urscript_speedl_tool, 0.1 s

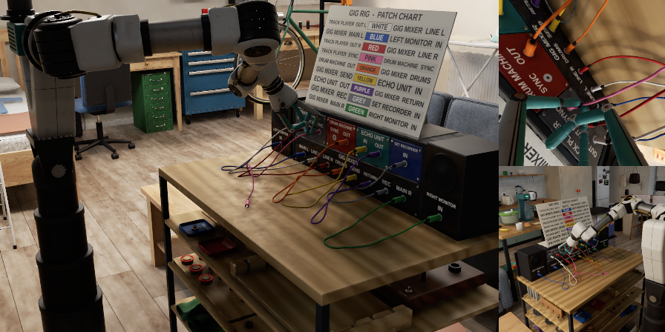R 176 456 1649, 54 79 29, -73 27 62, 27, tips 0 -10 178, -38 -22 123, -1 6 175. Base. Camera 569, -1 31 95, 100 2 0

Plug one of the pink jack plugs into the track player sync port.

speedl(in_tool([0.001, 0.011, 0.004, -0.07, 0.10, 0.02]), a=5)
rq_move(238)
set_thumb([0.000, -0.013, 0.007])
set_index([0.000, 0.000, 0.000])
set_middle([0.000, 0.000, 0.000])
set_base([0.000, 0.000, 0.00])
